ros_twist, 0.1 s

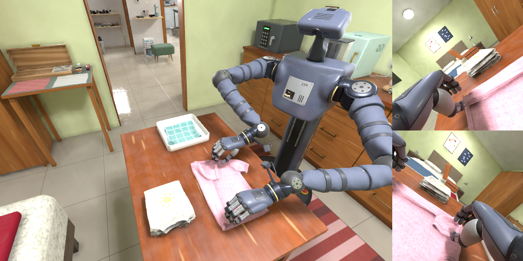R 598 -10 65, 45 -16 -88, 83 -29 47, 24, tips 15 27 124, 21 66 125, 4 66 125, -12 67 121, -27 69 109. L 725 197 61, 48 -17 -86, -81 29 -51, 24, tips 15 -27 124, 21 -67 125, 4 -67 125, -13 -67 122, -28 -69 109. Base. Camera 1035 407 679, -47 -65 -60, -81 59 0

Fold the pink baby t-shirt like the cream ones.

right_twist: {linear: {x: -0.076, y: 0.026, z: 0.075}, angular: {x: 0.09, y: 0.42, z: 0.25}}
right_gripper: {position: 0.024}
right_thumb: {thumb_x: 0.000, thumb_y: 0.000, thumb_z: 0.000}
right_index: {index_x: 0.000, index_y: 0.000, index_z: 0.000}
right_middle: {middle_x: 0.000, middle_y: 0.000, middle_z: 0.000}
right_ring: {ring_x: 0.000, ring_y: 0.000, ring_z: 0.000}
right_little: {little_x: 0.000, little_y: 0.000, little_z: 0.000}
left_twist: {linear: {x: -0.072, y: 0.029, z: 0.069}, angular: {x: 0.13, y: 0.40, z: 0.00}}
left_gripper: {position: 0.024}
left_thumb: {thumb_x: 0.000, thumb_y: 0.000, thumb_z: 0.000}
left_index: {index_x: 0.000, index_y: 0.000, index_z: 0.000}
left_middle: {middle_x: 0.000, middle_y: 0.000, middle_z: 0.000}
left_ring: {ring_x: 0.000, ring_y: 0.000, ring_z: 0.000}
left_little: {little_x: 0.000, little_y: 0.000, little_z: 0.000}
cmd_vel: {linear: {x: 0.000, y: 0.000}, angular: {z: 0.00}}
